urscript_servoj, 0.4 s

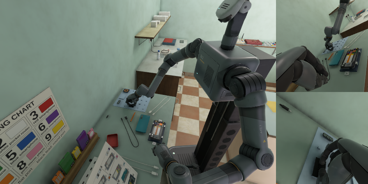R joints 28 51 -69 92 9 -64 103, 556 -264 833, 0 0 -100, 85 -53 0, 0, tips 17 35 108, 25 59 110, 6 44 75, -13 40 67. L joints -12 35 12 90 -81 84 93, 407 284 981, 7 -43 -90, -34 84 -43, 0, tips 16 -41 123, 24 -52 125, 6 -50 124, -13 -52 121. Torso joints 796. Base. Camera 530 687 1687, -3 -80 -60, -100 6 -3
servoj([0.4937, 0.8905, -1.1998, 1.6060, 0.1583, -1.1093, 1.7993]) # right
rq_move(255) # right
set_thumb([0.017, 0.035, 0.108]) # right
set_index([0.025, 0.059, 0.110]) # right
set_middle([0.006, 0.044, 0.075]) # right
set_ring([-0.013, 0.040, 0.067]) # right
servoj([-0.2070, 0.6035, 0.2058, 1.5709, -1.4115, 1.4732, 1.6275]) # left
rq_move(255) # left
set_thumb([0.016, -0.041, 0.123]) # left
set_index([0.024, -0.052, 0.125]) # left
set_middle([0.006, -0.050, 0.124]) # left
set_ring([-0.013, -0.052, 0.121]) # left
set_torso([0.796])
set_base([0.000, 0.000, 0.0000])

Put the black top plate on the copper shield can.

servoj([0.4941, 0.9003, -1.1939, 1.6243, 0.1650, -1.1197, 1.7940]) # right
set_thumb([0.018, 0.038, 0.105]) # right
set_index([0.025, 0.054, 0.107]) # right
set_middle([0.006, 0.044, 0.072]) # right
set_ring([-0.013, 0.040, 0.064]) # right
set_thumb([0.016, -0.043, 0.122]) # left
set_index([0.024, -0.050, 0.124]) # left
set_base([0.000, 0.000, 0.0004])
